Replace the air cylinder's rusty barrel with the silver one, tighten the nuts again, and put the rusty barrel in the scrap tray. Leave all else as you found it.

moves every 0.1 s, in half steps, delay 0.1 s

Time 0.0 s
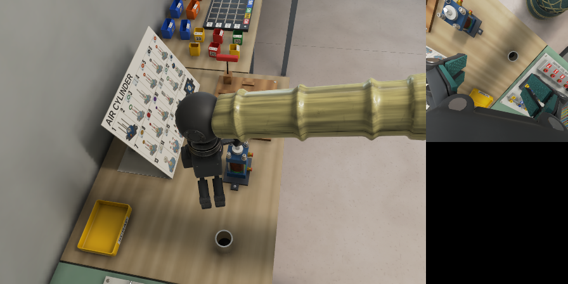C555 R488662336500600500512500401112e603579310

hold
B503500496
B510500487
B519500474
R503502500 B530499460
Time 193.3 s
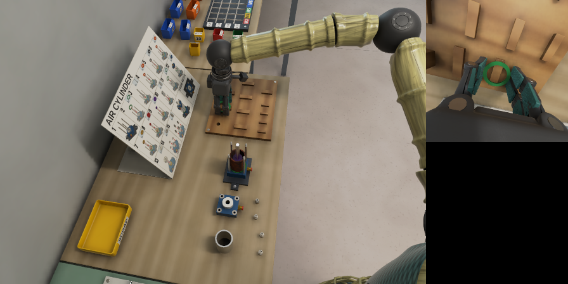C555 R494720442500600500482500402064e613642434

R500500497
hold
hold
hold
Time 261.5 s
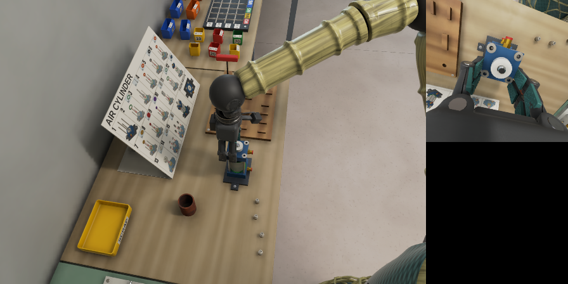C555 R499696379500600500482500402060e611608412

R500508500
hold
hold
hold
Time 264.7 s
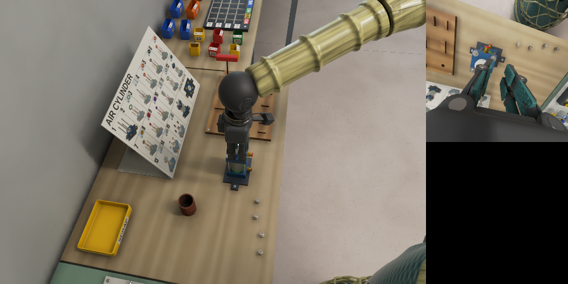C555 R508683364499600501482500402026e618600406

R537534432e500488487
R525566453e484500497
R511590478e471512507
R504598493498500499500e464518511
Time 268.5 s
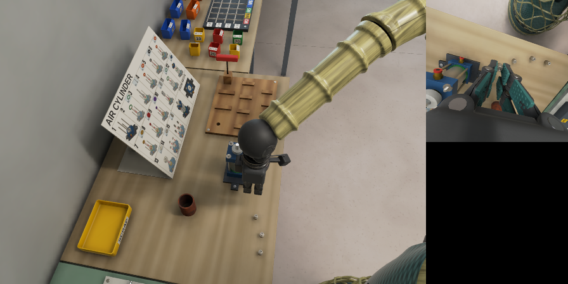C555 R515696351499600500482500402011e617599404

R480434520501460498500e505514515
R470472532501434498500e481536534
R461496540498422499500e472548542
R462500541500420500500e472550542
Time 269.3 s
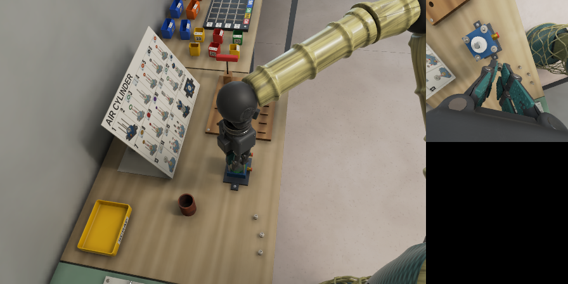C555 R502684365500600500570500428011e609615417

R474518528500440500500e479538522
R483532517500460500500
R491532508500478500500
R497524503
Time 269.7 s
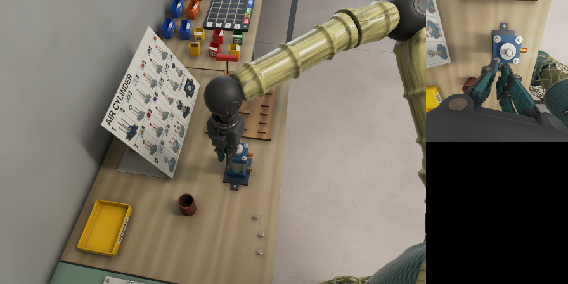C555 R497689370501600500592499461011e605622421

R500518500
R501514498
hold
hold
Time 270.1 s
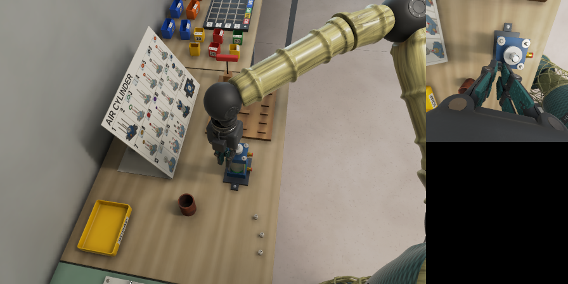C555 R497692370500600500593500462011e605622421

R496502502500532500500
R492502503500562500500e499480486
R492504506500574500500e500478484
R492504506500574500500e500474482
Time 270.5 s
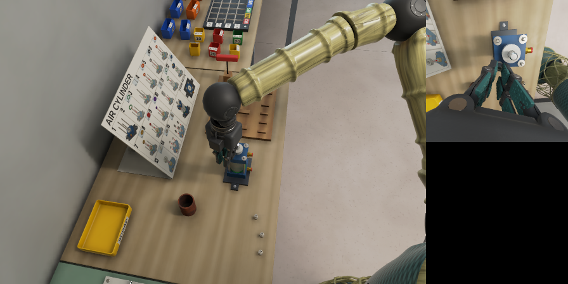C555 R496692371500600500578500437011e605619419

R494504508502574501500e501472480
R495504509502574501500e503472479
R495504509501574498500e501472477
R497504510501570498500e501474477
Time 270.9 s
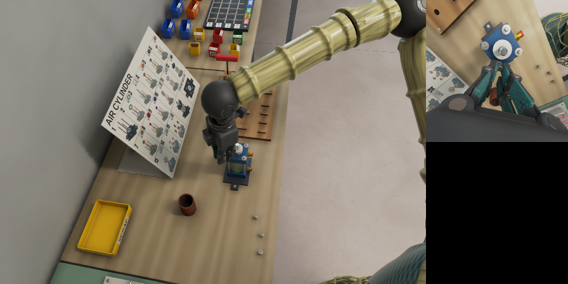C555 R495692372500600500534500406011e605613414

R498502506500544500500
R497502503502516501500
hold
hold
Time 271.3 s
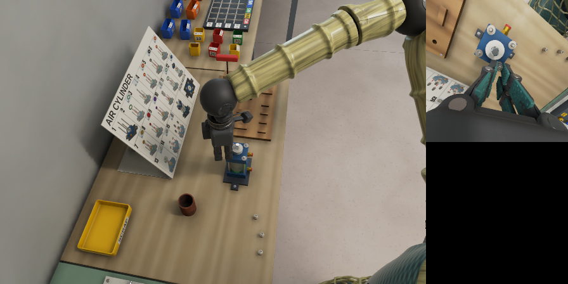C555 R494692373500600500508500400011e606611412

R499502502500500500515
hold
hold
hold
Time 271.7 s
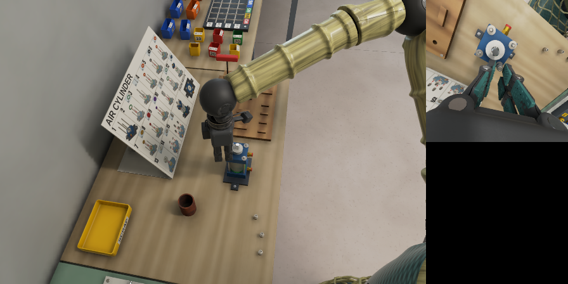C555 R494693374500600500508500400026e606611413

hold
hold
hold
R498484499
R502466494500502500500
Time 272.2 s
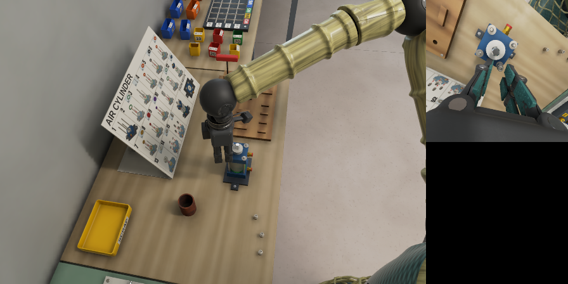C555 R494692374500600500508500400026e606610412

R515454479500504500500
R529454459500508500500e524476487
R545470438500512500500e527472484
R555488423500516500500e529470478
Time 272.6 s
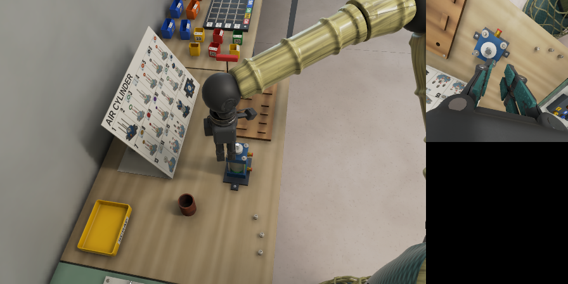C555 R499683368500600500504500400026e611605409

R560498414500518500500e529468475
R561500413500518500500e526468472
R561500416498516499500e525468471
R559504419498516499500e520470470
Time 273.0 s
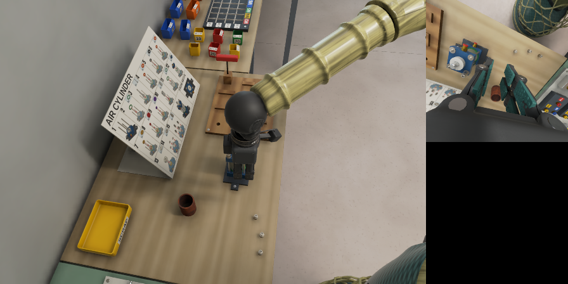C555 R512683350499600501491501400026e617598403

R547530435498514499500e505480478
R533562452498510499500e488492487
R515588476e470504498
R505598494e459514505
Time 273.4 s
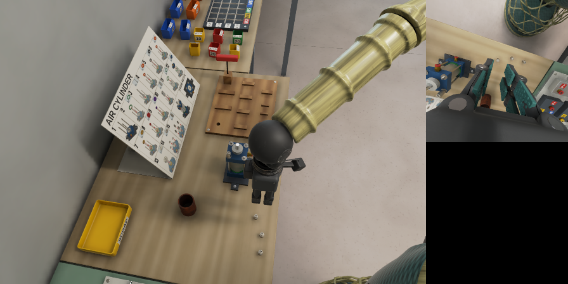C555 R521692337500600500482500402026e615595400

R501596498e457516508
R501588498e456516505
R501566498e466512503
R500544500e477508502
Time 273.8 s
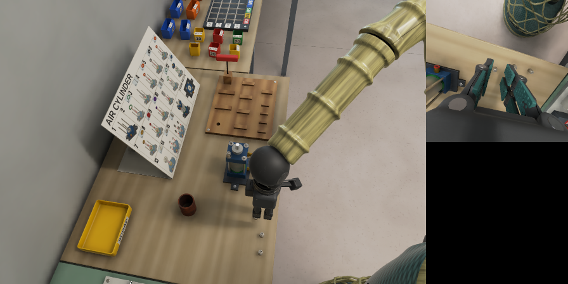C555 R521712337500600500482500402026e606598400

R500520500e489504501
Re497502500
hold
hold
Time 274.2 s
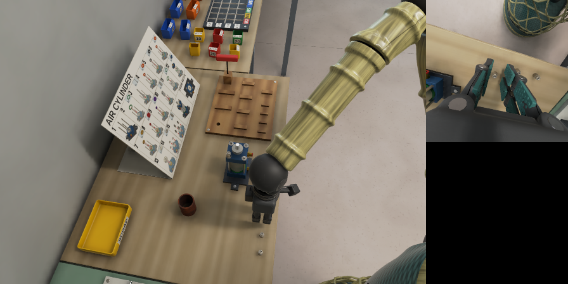C555 R521716337500600500482500402026e605599401

R500500500
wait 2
R500516500
R498530499
R498536499e477508499
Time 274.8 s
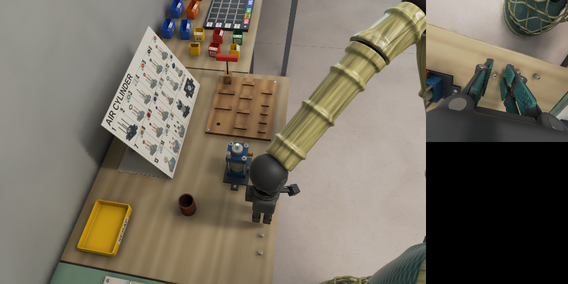C555 R521718337500600500482500402026e603599400

R501530498e480508502
R503518500e489504501
Re497500500
hold
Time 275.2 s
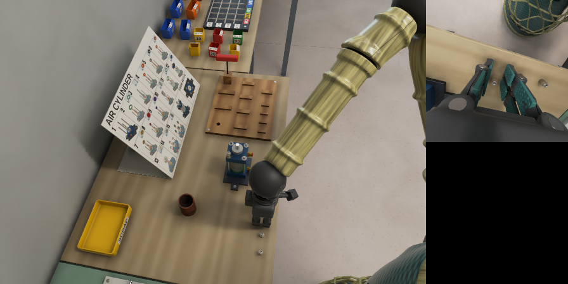C555 R521723337500600500482500402026e600600401

hold
R498500499500500500474
hold
hold
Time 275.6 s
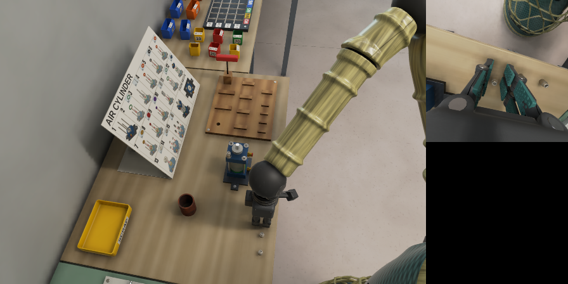C555 R521723337500600500482500402011e600600400

hold
hold
R500498500
hold
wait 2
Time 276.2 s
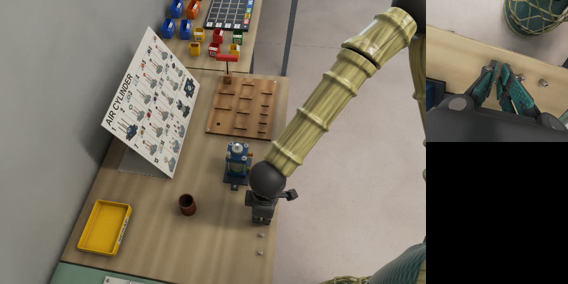C555 R521723337500600500482500402011e600600400

R500482500
R500458500e526492501
R501428498e541488501
R501406498e551486499
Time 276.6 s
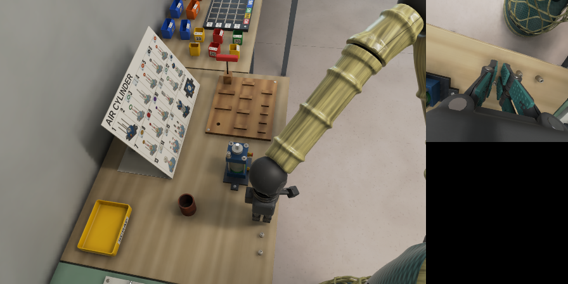C555 R521715337500600500482500402011e605598401

R498392499e554484496
R499390502e551484496
R497394513501504498500e547486498
R491406532501508498500e543494502
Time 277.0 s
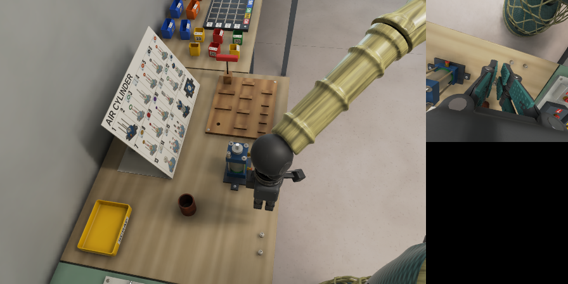C555 R521691338500600500481500402011e617595400

R484442565500512500500
R476482595500516500500
R473500611501520498500
R475506610501520498500e511524530
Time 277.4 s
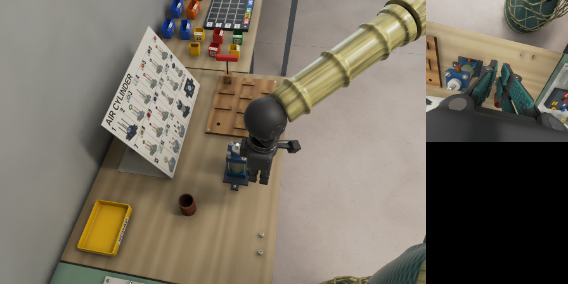C555 R516684356500600499470499404011e623598404

R480518585503516500500e505526528
R485534561502512501500e496520520
R491534532e494512510
R498526509e493506505
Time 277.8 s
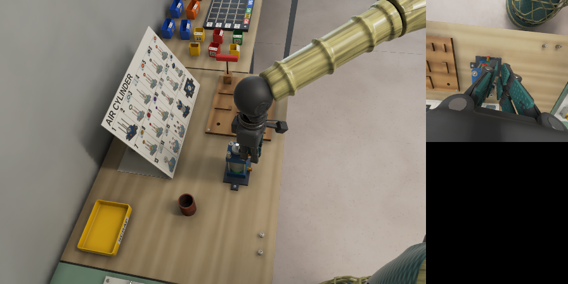C555 R513689370500600499462499408011e624603409

R501520498
R500516497
R498510499
hold
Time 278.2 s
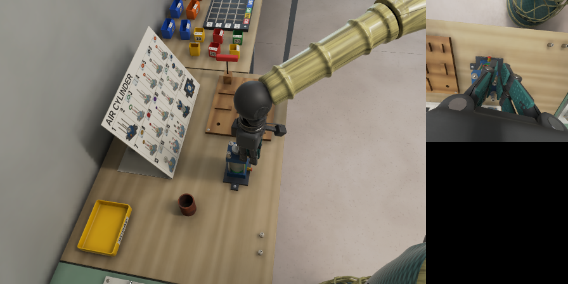C555 R513692370500600500462500407011e623603410

hold
R498502496500530500500
R497502492501562498500e493468465
R492502491501574498500e490462457
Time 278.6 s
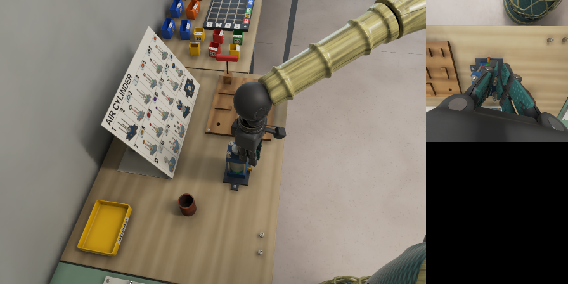C555 R513692369500600500443500418011e622600406

R492502491500574500500e489460454
R491502492500574500500e488458450
R490502494500574500500e486460449
R488502495500574500500e486462446
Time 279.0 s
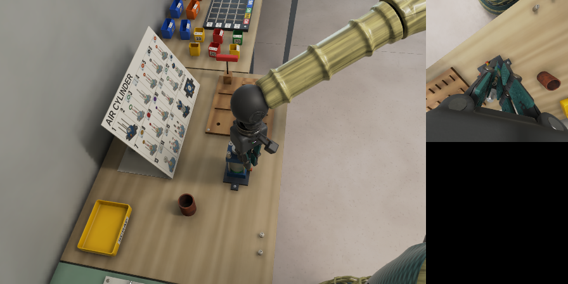C555 R511692368500600500409500460011e620591396

R488502495500570500500e485464447
R493502496500544500500
R497502497500516500500
hold
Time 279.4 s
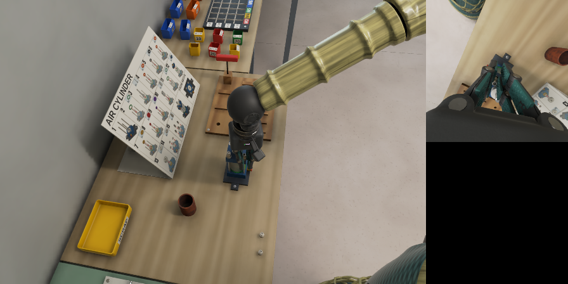C555 R510692368500600500400500492011e618586388

hold
R498502499500500500515
hold
hold
